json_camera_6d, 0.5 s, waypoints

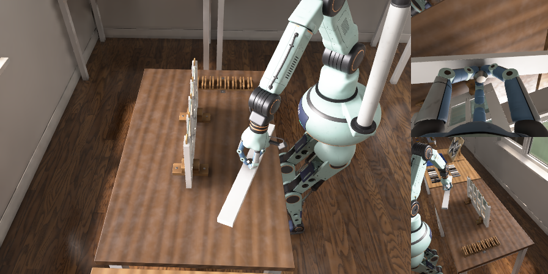R 155 90 1209, -9 78 62, -80 31 -51, 4, tips 0 -9 143, 9 6 144, -9 5 144. Base. Camera 1097, 0 -69 -72
{"arm": {"position": [0.155, 0.090, 1.209], "rotation": [0.593, 0.540, -0.597, -0.800, 0.313, -0.512], "gripper": 0.004, "thumb": [0.000, -0.009, 0.143], "index": [0.009, 0.006, 0.144], "middle": [-0.009, 0.005, 0.144]}, "base": [0.000, 0.000, 0.000]}

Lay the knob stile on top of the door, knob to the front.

{"arm": {"position": [0.146, 0.021, 1.156], "rotation": [0.171, 0.475, -0.863, -0.951, -0.150, -0.271], "gripper": 0.000, "thumb": [0.000, 0.000, 0.137], "index": [-0.013, -0.004, 0.128], "middle": [0.010, -0.002, 0.132]}, "base": [0.000, 0.000, 0.000]}
